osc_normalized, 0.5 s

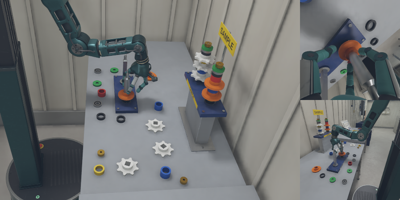R 429 -111 99, -39 -4 -92, -91 -12 39, 61, tips 0 -49 153, 30 17 154, -29 17 154. Base. Camera 158 -1297 995, 24 75 -62, 97 -24 9

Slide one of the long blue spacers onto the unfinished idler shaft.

[0.004, 0.001, 0.304, 0.064, -0.479, 0.002, -0.16, 0.000, -0.021, 0.000, 0.078, 0.046, -0.010, -0.074, 0.043, -0.009, 0.000, 0.000, 0.000]
